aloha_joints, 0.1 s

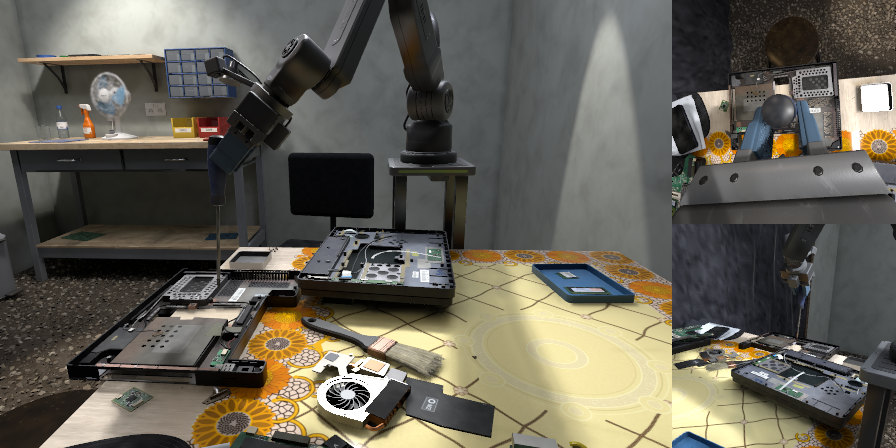R joints -63 34 105 -69 35 116, 348 425 964, 65 9 -76, 9 -100 -4, 30. Camera 124 1058 1032, 9 -96 -25, -100 -9 -2
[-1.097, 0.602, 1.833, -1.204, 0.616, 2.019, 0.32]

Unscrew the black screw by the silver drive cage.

[-1.095, 0.656, 1.911, -1.663, 0.640, 2.371, 0.00]
